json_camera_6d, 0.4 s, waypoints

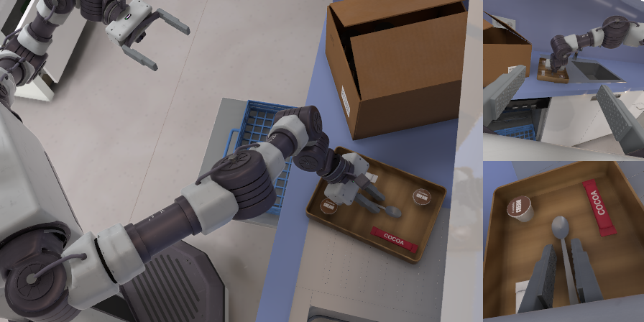R 321 104 1146, 75 56 35, -47 82 -32, 22. L -164 -255 1105, 80 53 -28, -60 76 -26, 104. Camera 2035, -12 -42 -90
{"right": {"position": [0.321, 0.104, 1.146], "rotation": [0.464, -0.078, -0.882, -0.468, 0.824, -0.320], "gripper": 0.022}, "left": {"position": [-0.164, -0.255, 1.105], "rotation": [-0.073, -0.378, -0.923, -0.598, 0.757, -0.263], "gripper": 0.104}}

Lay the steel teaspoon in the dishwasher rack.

{"right": {"position": [0.320, 0.104, 1.148], "rotation": [0.465, -0.077, -0.882, -0.468, 0.824, -0.320], "gripper": 0.000}, "left": {"position": [-0.163, -0.255, 1.105], "rotation": [-0.073, -0.377, -0.923, -0.598, 0.758, -0.262], "gripper": 0.104}}
